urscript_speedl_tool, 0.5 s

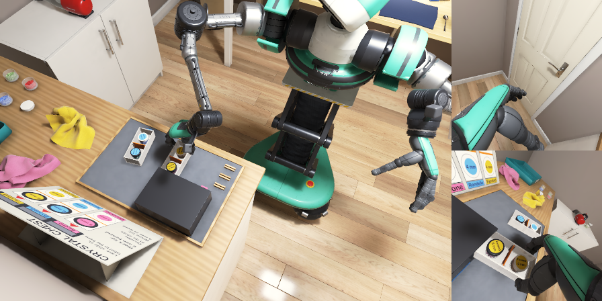R -151 905 572, 0 100 -3, -91 1 41, 53, tips 14 12 124, 24 80 125, 6 80 125, -10 43 56, -22 42 51. L 408 682 314, -63 65 -42, -66 -17 73, 96, tips 15 12 123, 21 -106 124, 4 -106 125, -13 -107 122, -28 -104 102. Base. Camera 976, 0 85 53, 100 0 0

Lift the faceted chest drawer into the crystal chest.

speedl(in_tool([0.003, -0.005, 0.008, 0.00, 0.05, 0.03]), a=5) # right
rq_move(154) # right
set_thumb([0.003, 0.000, -0.002]) # right
set_index([0.000, 0.000, 0.000]) # right
set_middle([0.000, 0.000, 0.000]) # right
set_ring([0.000, 0.000, 0.000]) # right
set_little([0.000, 0.000, 0.000]) # right
speedl(in_tool([0.000, 0.000, 0.000, 0.00, 0.00, 0.00]), a=5) # left
rq_move(0) # left
set_thumb([0.000, 0.000, 0.000]) # left
set_index([0.000, 0.000, 0.000]) # left
set_middle([0.000, 0.000, 0.000]) # left
set_ring([0.000, 0.000, 0.000]) # left
set_little([0.000, 0.000, 0.000]) # left
set_base([0.000, 0.000, 0.000])
